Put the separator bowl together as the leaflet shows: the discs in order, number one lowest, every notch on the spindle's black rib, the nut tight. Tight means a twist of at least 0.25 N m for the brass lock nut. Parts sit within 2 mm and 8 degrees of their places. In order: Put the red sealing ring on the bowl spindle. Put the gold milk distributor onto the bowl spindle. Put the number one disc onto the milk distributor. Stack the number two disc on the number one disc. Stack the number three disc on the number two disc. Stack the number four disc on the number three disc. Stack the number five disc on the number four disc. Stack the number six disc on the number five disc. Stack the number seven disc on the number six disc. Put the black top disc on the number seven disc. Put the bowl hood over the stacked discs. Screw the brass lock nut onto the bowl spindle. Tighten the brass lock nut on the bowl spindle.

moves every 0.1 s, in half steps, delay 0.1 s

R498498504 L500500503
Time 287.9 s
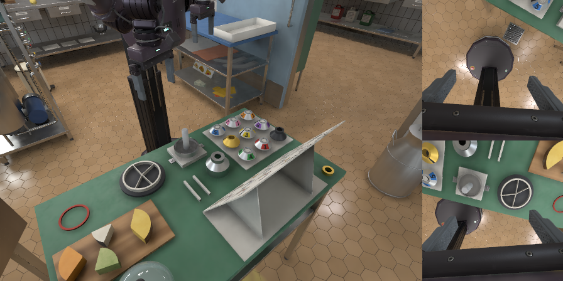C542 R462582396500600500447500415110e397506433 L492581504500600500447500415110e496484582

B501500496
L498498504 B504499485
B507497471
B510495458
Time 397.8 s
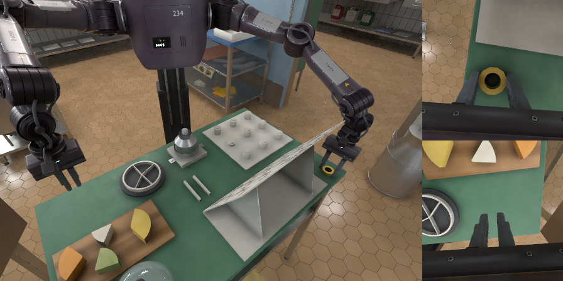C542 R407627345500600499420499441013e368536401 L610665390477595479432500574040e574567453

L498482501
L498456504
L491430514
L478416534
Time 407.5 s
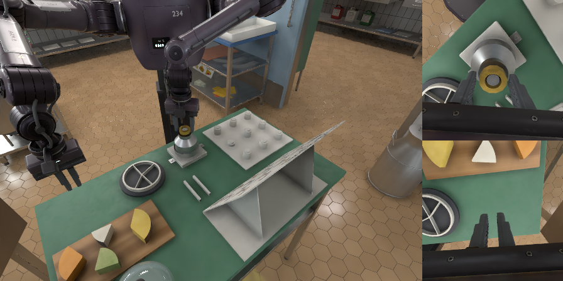C542 R407627345500600499420499441013e368536401 L475636416500600500600500497049e535529426

L498504497500398500500
L498502497500396500500
L499502496500396500500e529514508
L499504496500396500500
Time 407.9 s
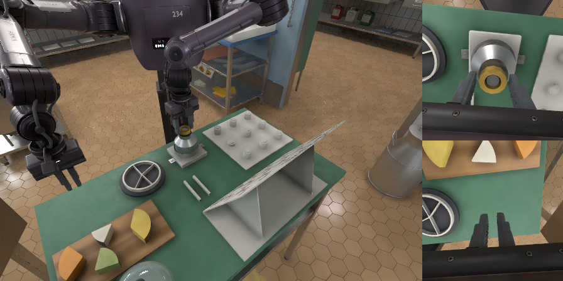C542 R407627345500600499420499441013e368536401 L475636416499600499572501569049e538535426

L498504497500396500500
L499504496502396499500
L499504496502396499500e520492510
L498502497500396500500
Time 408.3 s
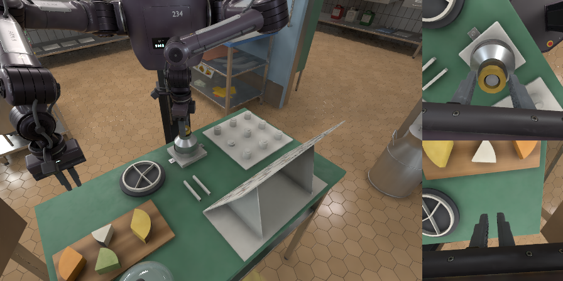C542 R407627344500600499420499441013e368536401 L476636416500600499490501599049e539539425

L498502497500398500500e523498510
L499504496500396500500e519488511
L498504497500404500500
L498502497500440500500e523500510
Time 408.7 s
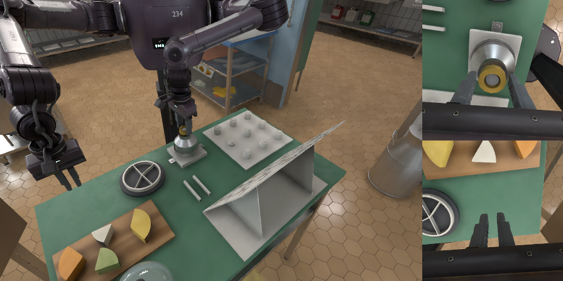C542 R407627345500600499420499441013e368536401 L475636416501600499429501570049e538538425

L499502496
L498504497503498500500
L498504497503500500478
L499502496500500500500
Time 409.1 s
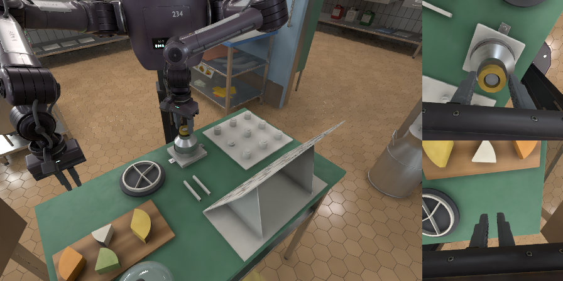C542 R407627345500600499420499441013e368536401 L475636416500600500417500556049e539539425

hold
hold
hold
hold
L498504497500508500500
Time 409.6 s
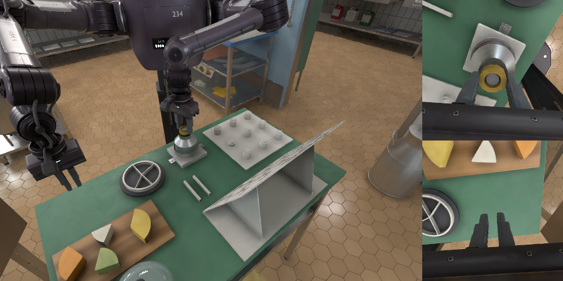C542 R407627344500600499420499441013e368536401 L476636416500600500417501556040e539539425

L498504497500544500500
L498504497500582500500
L496504498500598500500e510470513
L496504498500600500500
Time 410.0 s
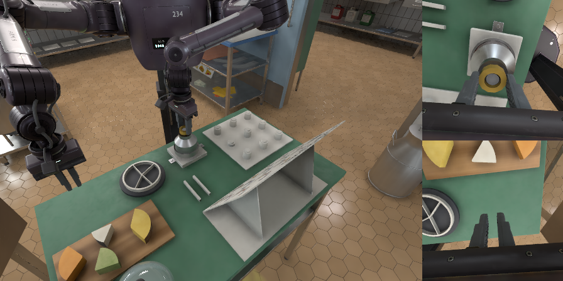C542 R407627344500600499420499441013e368536401 L476636416500600500440501580040e538538425

L496504498500600500500
L496504498500600500500e511472514
L496504498500602500500
L496504498500602500500
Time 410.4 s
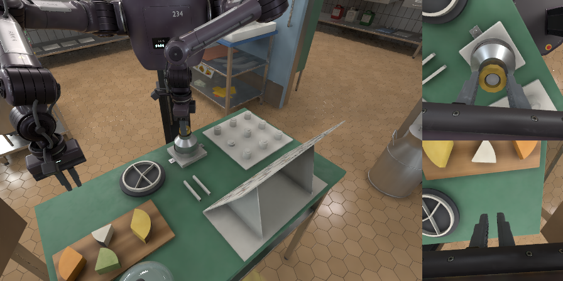C542 R407627344500600499420499441013e368536401 L476636416500600499523501597040e535531426

L496504498500600500500e507470515
L496504498500602500500
L496504498500602500500
L496504498500600500500e505470516
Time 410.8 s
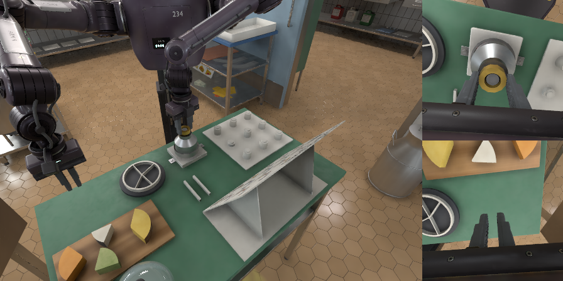C542 R407627344500600499420499441013e368536401 L476636416500600500580501561040e533526427

L496504498500600500500
L496504498500602500500
L497504500500602500500e501468517
L497504500500600500500
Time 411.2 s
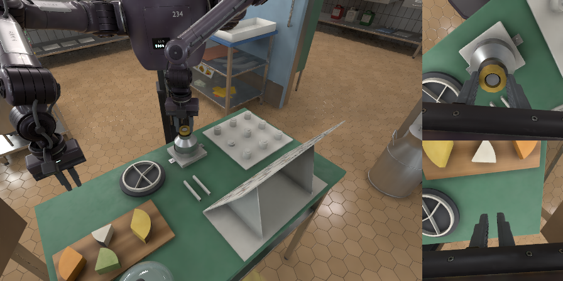C542 R407627344500600499420499441013e368536401 L475636416499600500597501477040e528520429

L497504500500600500500
L497504500500602500500e495466519
L497504500500602500500
L497504500500600500500
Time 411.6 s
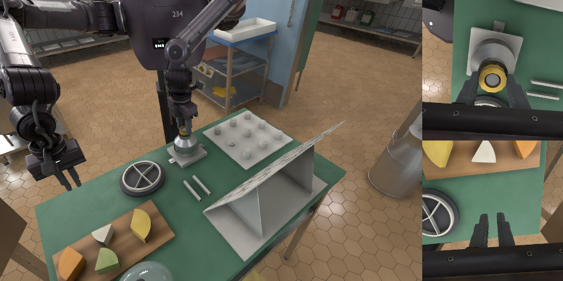C542 R407627344500600499420499441013e368536401 L475636416500600500553500415040e523515431

L497504500500600500500
L499504498500602500500e489466521
L499504498500602500500
L499504498500600500500
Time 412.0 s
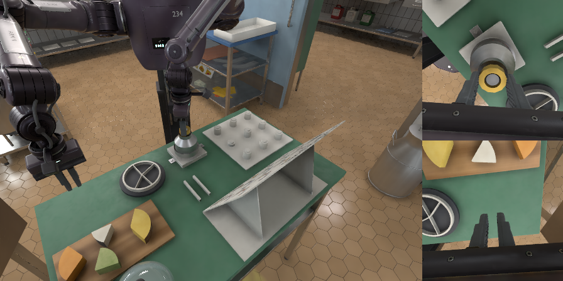C542 R407627345500600499420499441013e368536401 L475636416500600500478500402040e517510433

L498504497500600500500
L498504497500602500500e504482515
L498504497500600500500
L498504497500592500500
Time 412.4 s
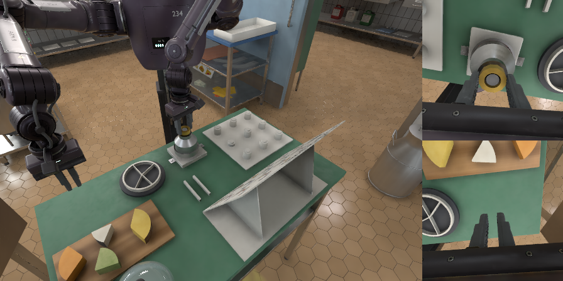C542 R407627345500600499420499441013e368536401 L475636416500600500422500438040e514508434

L498504497500558500500
L498502497500520500500
hold
hold
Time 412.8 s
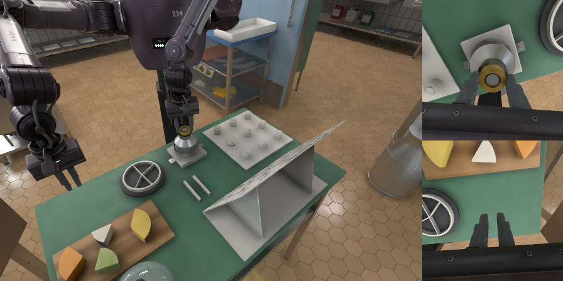C542 R407627344500600499420499441013e368536401 L476637416500600500402501479040e511506436

L498502497500500500510
L498502497500500500509
hold
hold
hold
